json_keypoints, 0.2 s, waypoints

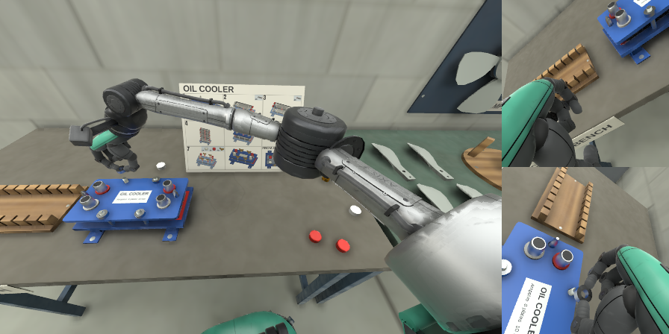R 531 209 976, -2 0 -100, 42 91 -1, 8, tips 17 31 107, 18 62 108, 7 45 63, -10 43 56, -22 42 51. L 300 467 978, 0 -1 -100, -99 17 -1, 28, tips 16 -17 107, 16 -76 107, 7 -44 74, -10 -40 66, -22 -39 60. Base. Head -15 36. Camera 141 -22 1297, 70 -21 -68, -26 -97 3
{"right": {"points": [532.4, 209.8, 1095.8, 524.7, 196.9, 975.9, 536.4, 221.9, 975.6], "thumb": [17.3, 30.7, 106.7], "index": [18.5, 62.1, 107.8], "middle": [6.5, 44.6, 62.6], "ring": [-9.9, 43.3, 56.1], "little": [-21.8, 41.8, 51.2]}, "left": {"points": [299.0, 467.7, 1098.1, 276.0, 470.9, 977.9, 323.1, 462.9, 978.2], "thumb": [16.1, -17.4, 106.7], "index": [16.2, -76.3, 107.3], "middle": [6.5, -44.0, 74.3], "ring": [-9.6, -40.1, 66.4], "little": [-21.6, -39.2, 60.0]}, "base": [0.0, 0.0, 0.000], "head": [-0.263, 0.629]}

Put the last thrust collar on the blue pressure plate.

{"right": {"points": [540.3, 224.3, 1086.4, 536.2, 215.6, 966.3, 545.4, 233.3, 966.4], "thumb": [17.7, 37.7, 103.4], "index": [19.4, 53.7, 103.6], "middle": [6.5, 44.6, 62.9], "ring": [-10.0, 43.5, 56.0], "little": [-21.3, 41.5, 51.5]}, "left": {"points": [298.8, 467.4, 1098.4, 275.8, 470.4, 978.3, 323.0, 462.5, 978.6], "thumb": [16.0, -18.0, 106.6], "index": [15.7, -75.8, 107.2], "middle": [6.5, -44.1, 74.3], "ring": [-9.7, -40.9, 65.9], "little": [-21.5, -39.3, 60.0]}, "base": [0.0, 0.1, 0.000]}
